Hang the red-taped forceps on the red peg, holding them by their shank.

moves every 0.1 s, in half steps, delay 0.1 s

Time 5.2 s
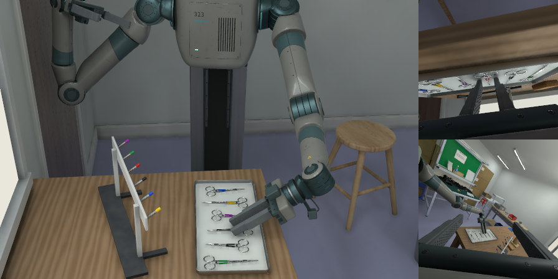C530 R425630670576507436443462427128e371709714 L518733538418556495507500400013e578686626

hold
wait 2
L501486504
L497466507502498500500e499508504
L488432511516490500500e502510508
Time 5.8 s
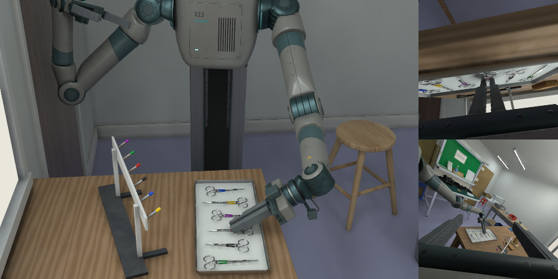C530 R425630670577507436443462427128e371709714 L518732538418557495507500400009e579687627

L478410519533478501500
L468408524553464500500
L465422526570454500500
L461438527580448500500
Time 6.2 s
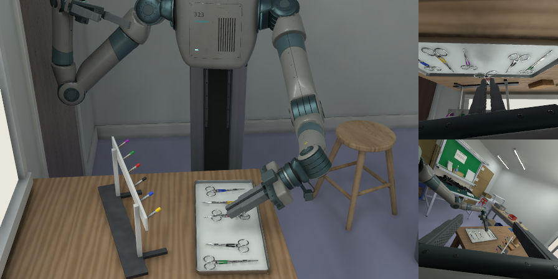C530 R425630670577507436443462427128e371709714 L514718541419558495522522405009e579689628

L459448526582444500500e470498496
L455454527582442498500e465500498
L453458529582442498500e463502498
L453460529582442498500e462498496
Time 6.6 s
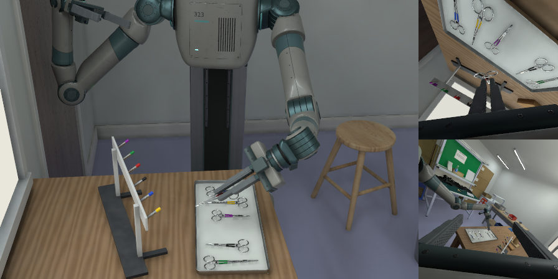C530 R425630670577507436443462427128e371709714 L506709545421561497550562440009e574690628

L449464530582442498500e458498497
L447468528579440496500e454498498
L445470529579440496500e451498499
L445474529579438494500e449498501
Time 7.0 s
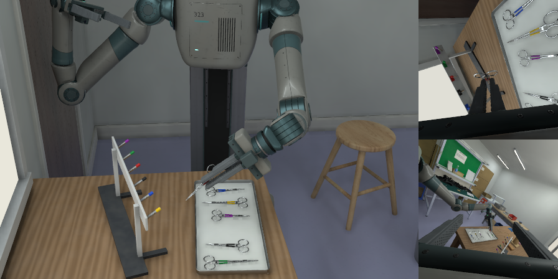C530 R425630670577507436443462427128e371709714 L496703550423563499563577498009e567690628

L443478529579438494500e445496500
L441480528576438493500e441494501
L440484526576436493500e439494504
L439486522576436493500e437490504
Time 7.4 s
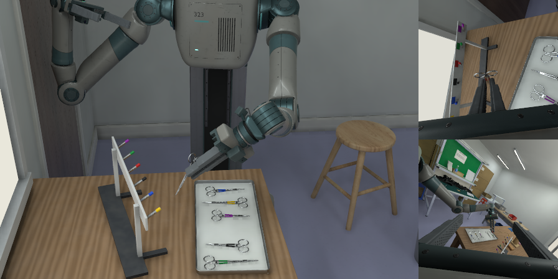C530 R425630670576507436443462427128e371709714 L486699554425566501555562557009e557690628

L439490522576434493500e435490504
L437494521576434493500e449486501
L436500517574434491500e459482499
L437504512572434492500e470476495
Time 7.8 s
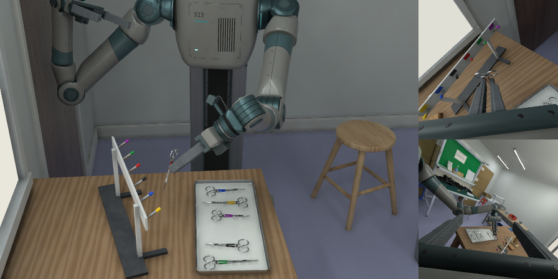C530 R424630670576507436443462427128e371709714 L474698558427568503525523594009e547688629

L438508508570434492500e462476496
L447512502564440492500
L455514500554448494500
L469510497538462495500
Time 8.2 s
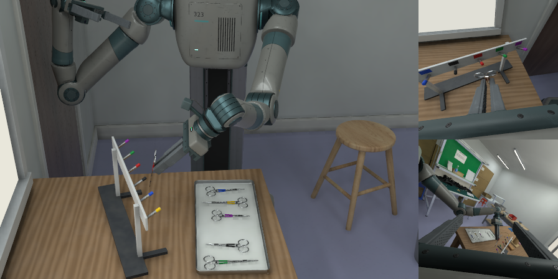C530 R425630670576507436443462427128e371709714 L464700559429570504490485598009e542685629

L481508498524474497500
L494502499512488497500
L498500502506494499500
hold
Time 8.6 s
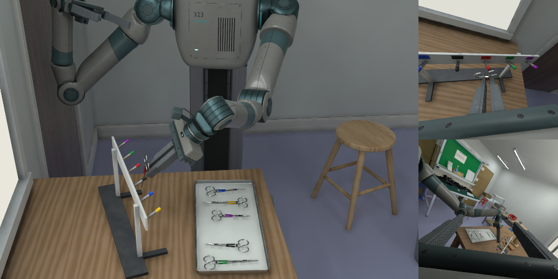C530 R425630670576507436443462427128e371709714 L460702558430572504472467590009e538683629

hold
L502498502
hold
L498502498
L491506496
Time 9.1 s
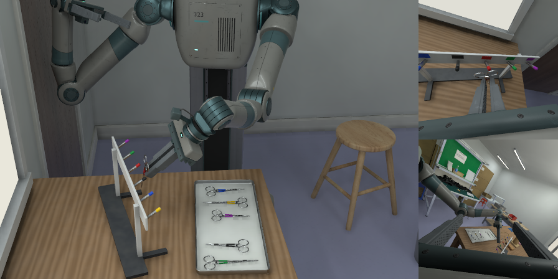C530 R425630670576507436443462427128e371709714 L459702558430572504471466590009e538683629

L483512496
L478514495
L475514491
L475512491498500502500
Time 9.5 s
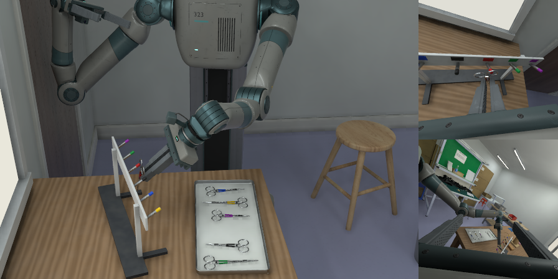C530 R425630670576507436443462427128e371709714 L455705556430572505471466590009e535680628

L475514491
L476516493
L476516493
L478516493
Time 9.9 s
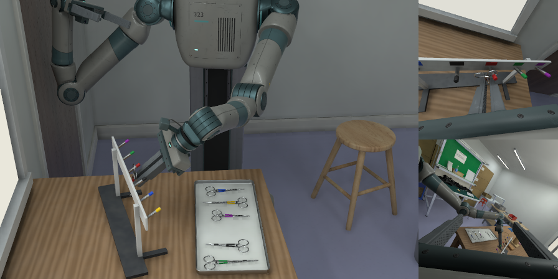C530 R425630670576507436443462427128e371709714 L450708554430571505472466590009e532677628

L485514495
L491510498
L496504501
hold
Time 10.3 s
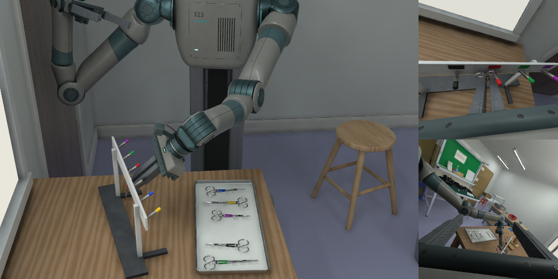C530 R425630670576507436443462427128e371709714 L448711553430571504472466590009e531674627

hold
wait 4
L505496505
hold
hold
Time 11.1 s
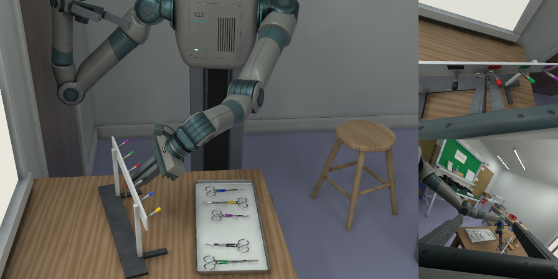C530 R425630670577507436443462427128e371709714 L448711554430571504472466590009e531675628

hold
hold
L500498502500500500533
hold
hold
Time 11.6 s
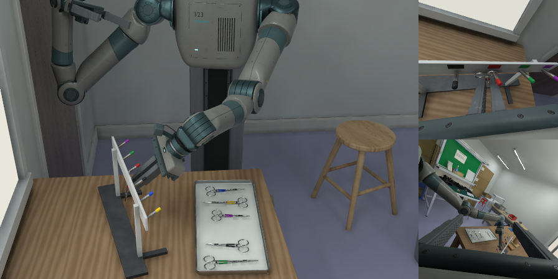C530 R425630670577507436443462427128e371709714 L448711553430571504472466590041e531674627

L503496503
L507496505
L516496509
L534494515
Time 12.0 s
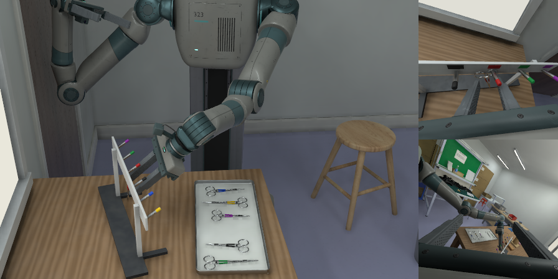C530 R425630670577507436443462427128e371709714 L449711554430571504472466590042e531676628

L556488522
L576480528500500500521e540558513
L590466533e544556513
L590454535500500500533
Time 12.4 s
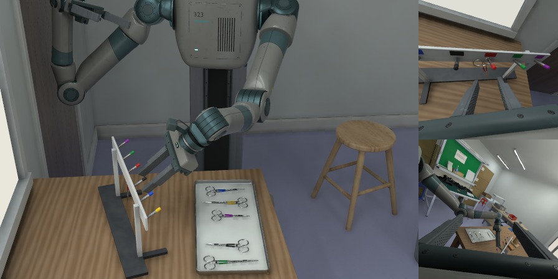C530 R425630670577507436443462427128e371709714 L460708558430571504471467590063e538686630

L586446534
L572446529
L554456521
L532470513
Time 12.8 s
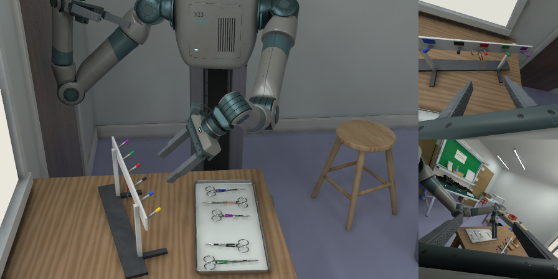C530 R425630670577507436443462427128e371709714 L474699563430571503471467590080e546692631

L514484507
hold
hold
hold
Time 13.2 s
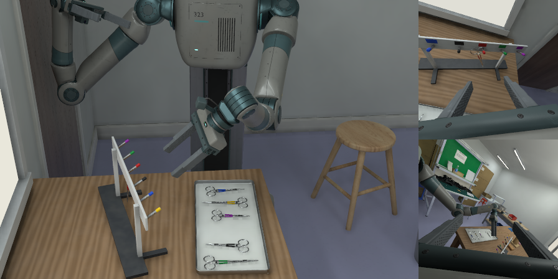C530 R425630670577507436443462427128e371709714 L475697564430571504471467590080e546691631

hold
hold
L502498502
hold
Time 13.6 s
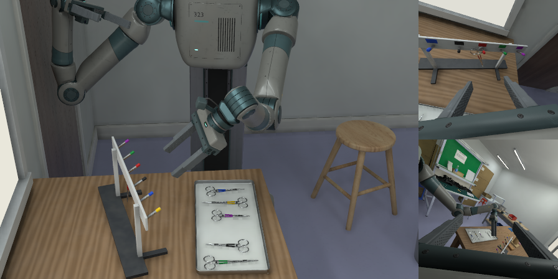C530 R425630670577507436443462427128e371709714 L475697564430571504471467590080e546691631

hold
hold
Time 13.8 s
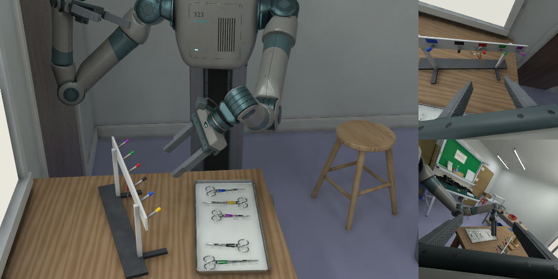C530 R425630670577507436443462427128e371709714 L475697563430571504471467590080e546691631

hold
hold
hold
hold
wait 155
done
